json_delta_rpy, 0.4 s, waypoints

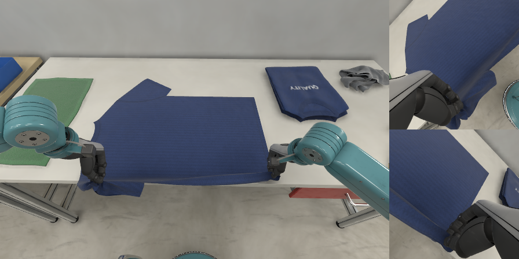R 382 -245 860, -32 0 -95, 95 -2 -32, 0, tips 17 41 123, 22 56 126, 6 54 125. L 323 253 941, -50 1 -87, -87 2 50, 0, tips 14 -50 120, 22 -52 124, 3 -54 124. Base. Head 0 52. Camera 131 0 1395, 62 0 -78, 0 -100 0

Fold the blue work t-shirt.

{"right": {"position": {"x": 13.8, "y": -0.9, "z": 6.1}, "rotation": {"roll": 0.0, "pitch": 1.7, "yaw": 0.0}, "thumb": {"thumb_x": 4.0, "thumb_y": 35.9, "thumb_z": -21.1}, "index": {"index_x": -2.7, "index_y": -28.0, "index_z": -15.0}, "middle": {"middle_x": -1.1, "middle_y": -12.3, "middle_z": -6.5}}, "left": {"position": {"x": 48.9, "y": -1.5, "z": 23.1}, "thumb": {"thumb_x": 5.4, "thumb_y": -25.2, "thumb_z": -16.1}, "index": {"index_x": -2.5, "index_y": 22.8, "index_z": -12.8}, "middle": {"middle_x": 1.6, "middle_y": 11.1, "middle_z": -5.3}}}
